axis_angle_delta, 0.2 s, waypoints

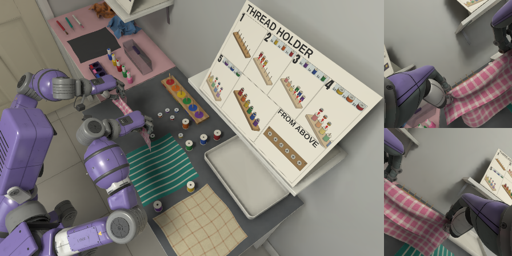R 609 -81 218, 37 -2 -93, 93 -6 38, 1, tips 15 41 123, 21 55 125, 4 58 124, -12 53 122. L 621 105 219, 38 -3 -93, -92 6 -38, 0, tips 16 -40 124, 21 -55 125, 4 -56 125, -13 -51 121. Base. Camera 376 -647 1081, 35 44 -83, 78 -63 0

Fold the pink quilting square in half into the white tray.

right position: 0.3 0.3 0.0; rotation: 0.11 -0.99 0.09 0.8; gripper: 0.1; thumb: 0.0 0.2 -0.1; index: 0.0 -0.2 -0.1; middle: 0.0 -0.1 0.0; ring: 0.0 0.1 0.0
left position: 0.3 0.3 0.0; rotation: 0.12 -0.99 -0.01 0.7; thumb: 0.0 -0.6 -0.2; index: 0.0 0.5 -0.2; middle: 0.0 0.2 -0.1; ring: 0.0 0.0 0.0
base: 0.0 0.0 0.0
